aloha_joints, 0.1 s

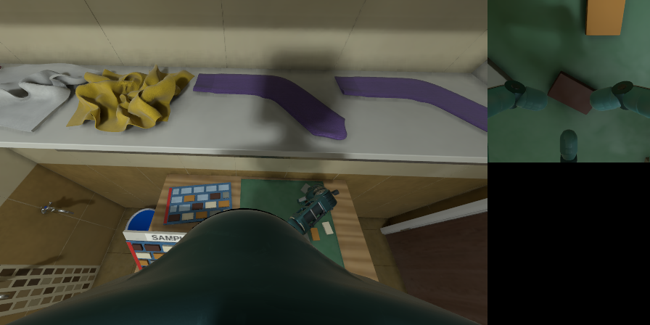R joints 53 19 66 24 -51 141, 388 -349 44, 0 0 -100, -92 40 0, 47, tips 0 -31 136, 27 16 137, -28 16 136. Torso joints 810. Base. Head 0 57. Camera 100 -1 892, 54 0 -84, 0 -100 0
[0.921, 0.333, 1.148, 0.415, -0.893, 2.465, 0.31, 0.000, -0.031, 0.136, 0.027, 0.016, 0.137, -0.028, 0.016, 0.136, 0.810, 0.000, 0.000, 0.000, 0.001, 1.000]

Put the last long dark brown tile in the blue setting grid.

[0.926, 0.343, 1.128, 0.417, -0.882, 2.456, 0.31, 0.000, -0.032, 0.136, 0.027, 0.016, 0.137, -0.028, 0.016, 0.136, 0.810, 0.000, 0.000, 0.000, 0.004, 1.000]
